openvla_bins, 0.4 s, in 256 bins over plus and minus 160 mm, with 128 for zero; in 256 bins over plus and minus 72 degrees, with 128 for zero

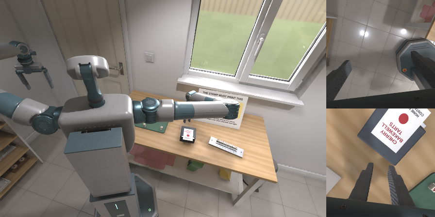R 197 102 1361, -3 74 67, -94 20 -27, 32. L -808 -143 1081, -4 74 67, 98 -9 16, 128. Base. Camera 1112, 4 -74 -67

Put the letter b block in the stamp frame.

60 112 156 126 147 145 63 128 128 128 128 128 128 255 128 128 128
